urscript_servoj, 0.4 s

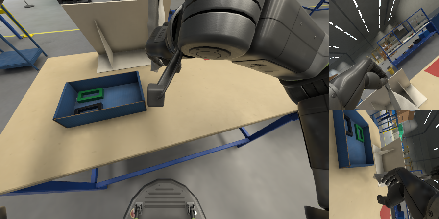R joints 112 22 -63 120 56 -98 26, 504 -11 184, 51 -26 -82, 60 79 13, 39, tips 15 20 124, 21 74 125, 4 74 125, -13 74 122, -27 76 109. L joints 133 15 -73 85 44 -87 64, 641 13 374, 62 0 -78, -78 0 -62, 0, tips 14 -44 124, 17 -52 126, 2 -48 125, -12 -47 121, -27 -49 110. Torso joints 118. Base. Head 0 39. Camera 214 0 373, 57 0 -82, 0 -100 0
servoj([1.9629, 0.3774, -1.1056, 2.0896, 0.9750, -1.7042, 0.4479]) # right
rq_move(152) # right
set_thumb([0.015, 0.020, 0.124]) # right
set_index([0.021, 0.074, 0.125]) # right
set_middle([0.004, 0.074, 0.125]) # right
set_ring([-0.013, 0.074, 0.122]) # right
set_little([-0.027, 0.076, 0.109]) # right
servoj([2.3254, 0.2694, -1.2720, 1.4896, 0.7730, -1.5215, 1.1156]) # left
rq_move(255) # left
set_thumb([0.014, -0.044, 0.124]) # left
set_index([0.017, -0.052, 0.126]) # left
set_middle([0.002, -0.048, 0.125]) # left
set_ring([-0.012, -0.047, 0.121]) # left
set_little([-0.027, -0.049, 0.110]) # left
set_torso([0.118])
set_base([0.000, 0.000, 0.0000])
set_head([0.0001, 0.6816])

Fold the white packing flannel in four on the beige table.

servoj([2.0362, 0.2178, -1.2496, 1.9781, 0.8588, -1.6934, 0.3165]) # right
set_middle([0.004, 0.073, 0.125]) # right
servoj([2.3365, 0.2725, -1.2866, 1.4895, 0.7845, -1.5134, 1.1234]) # left
set_thumb([0.019, -0.071, 0.111]) # left
set_index([0.020, -0.035, 0.119]) # left
set_middle([0.005, -0.041, 0.122]) # left
set_base([0.000, 0.000, 0.0001])
